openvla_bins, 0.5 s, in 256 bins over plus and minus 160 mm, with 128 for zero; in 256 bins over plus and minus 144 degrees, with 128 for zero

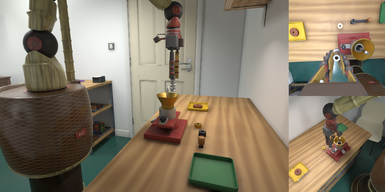R 137 -101 850, 3 97 23, -35 23 -91, 20. Base. Camera 346, -3 -97 -23

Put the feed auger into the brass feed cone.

100 104 51 128 128 128 19 128 128 128
